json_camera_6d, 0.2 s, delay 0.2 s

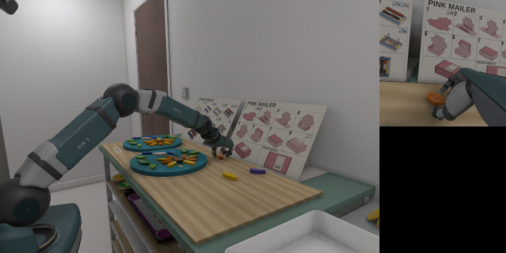R 145 129 1127, -6 74 67, 99 -4 13, 25, tips 15 19 124, 15 74 125, 7 44 74. Base. Camera 362, -3 -98 -17
{"arm": {"position": [0.145, 0.129, 1.127], "rotation": [-0.123, -0.675, 0.727, 0.990, -0.037, 0.133], "gripper": 0.025, "thumb": [0.015, 0.019, 0.124], "index": [0.015, 0.074, 0.125], "middle": [0.007, 0.044, 0.074]}, "base": [0.000, 0.000, 0.000]}

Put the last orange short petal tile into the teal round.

{"arm": {"position": [0.145, 0.131, 1.128], "rotation": [-0.122, -0.674, 0.729, 0.991, -0.039, 0.130], "gripper": 0.017, "thumb": [0.015, 0.024, 0.124], "index": [0.015, 0.069, 0.125], "middle": [0.007, 0.044, 0.074]}, "base": [0.000, 0.000, 0.000]}
